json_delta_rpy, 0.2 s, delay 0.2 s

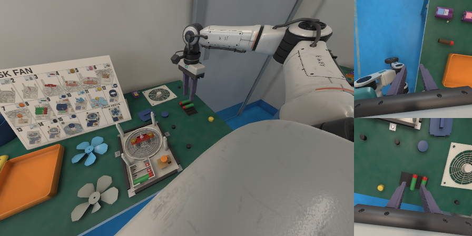R 463 -434 90, -1 1 -100, 98 -19 -1, 44. L 316 327 135, 0 0 -100, 100 1 0, 40. Base. Head -42 46. Camera 130 -54 444, 52 -46 -72, -67 -74 0

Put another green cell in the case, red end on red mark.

{"right": {"position": {"x": 0.2, "y": -0.5, "z": -4.3}, "rotation": {"roll": 0.0, "pitch": 0.1, "yaw": -0.5}}}
